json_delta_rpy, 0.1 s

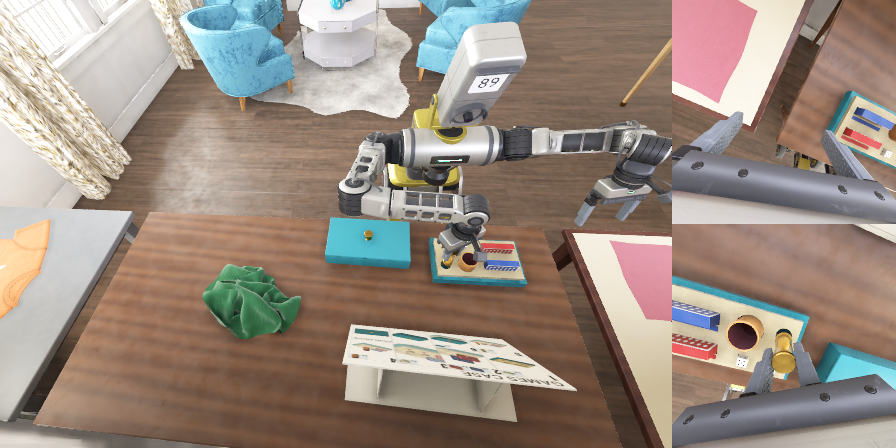R 392 -24 891, 0 0 -100, 43 -90 0, 27. L 331 369 972, 21 2 -98, 14 -99 1, 109. Base. Camera 823 -310 1674, -57 -6 -82, -2 100 -6

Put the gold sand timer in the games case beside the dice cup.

{"right": {"position": {"x": -0.2, "y": -0.2, "z": -3.3}, "grip": 0.22}}
